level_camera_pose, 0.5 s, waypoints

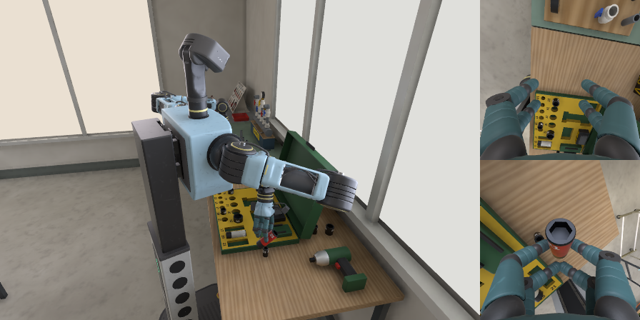R 80 694 744, -5 93 -36, -37 -35 -86, 25, tips 18 -20 130, 19 21 131, -19 5 126, -19 -5 126. L -96 576 1337, 1 100 0, 95 -1 32, 61, tips 18 39 131, 19 -39 131, -19 -39 131, -19 39 131. Base. Camera 812, 0 45 89, 100 1 0
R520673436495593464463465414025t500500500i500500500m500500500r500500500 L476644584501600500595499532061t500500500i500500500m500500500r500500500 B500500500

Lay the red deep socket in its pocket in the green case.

R500675446441580488511494401010t500525489i500462479m500481488r500519488 L476644584500600500595499532062
